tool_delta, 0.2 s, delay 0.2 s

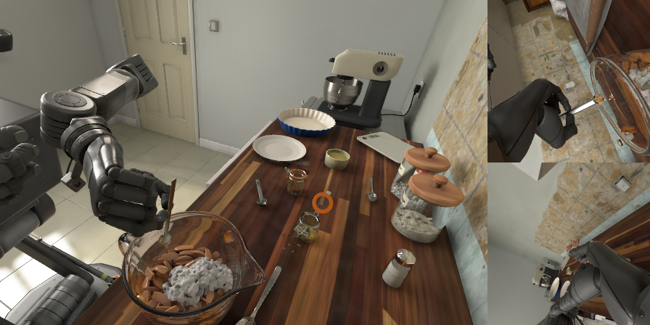R -231 97 193, 34 -7 94, 94 12 -33, 96, tips 15 -12 123, 21 106 124, 4 106 125, -13 107 122, -28 104 102. L -84 250 256, 93 36 -1, -1 4 100, 0, tips 18 -34 107, 19 -54 107, 6 -44 66, -10 -41 59, -22 -41 53. Camera 1385, 3 54 84, 100 -5 0

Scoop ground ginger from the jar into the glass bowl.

R500500500500500500500 L504504483505465493499t500495497i501503499m500500500r500500501l500500500
